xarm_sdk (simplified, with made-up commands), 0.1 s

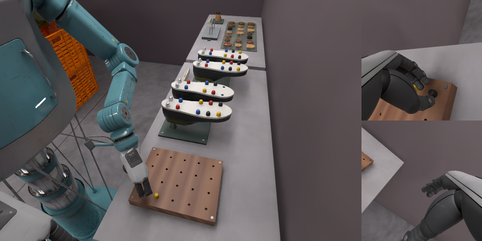R 407 -197 240, 0 0 -100, 100 0 0, 96, tips 15 -12 123, 21 106 124, 4 106 125. L 401 27 32, 0 0 -100, -84 54 0, 21, tips 15 -29 124, 24 -65 125, 7 -65 125. Base. Camera 627 -218 586, -26 68 -68, 94 34 -1
right.set_servo_cartesian([407.0, -196.6, 240.4, 180.0, 0.0, 90.0])
right.set_gripper_position(850)
right.move_thumb(15.0, -12.0, 123.1)
right.move_index(21.2, 105.6, 124.3)
right.move_middle(4.0, 106.3, 125.3)
left.set_servo_cartesian([400.5, 26.8, 31.5, 179.8, 0.0, -123.0])
left.set_gripper_position(187)
left.move_thumb(14.9, -28.8, 124.4)
left.move_index(23.7, -64.8, 124.9)
left.move_middle(6.8, -65.1, 125.5)
base.move(0.0, 0.0, 0.0)

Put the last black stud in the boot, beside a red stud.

right.set_servo_cartesian([407.0, -196.5, 240.1, 180.0, 0.0, 90.0])
left.set_servo_cartesian([399.2, 25.3, 17.5, 179.9, 0.0, -123.0])
left.set_gripper_position(184)
left.move_thumb(15.1, -28.7, 125.1)
left.move_index(23.7, -64.9, 124.8)
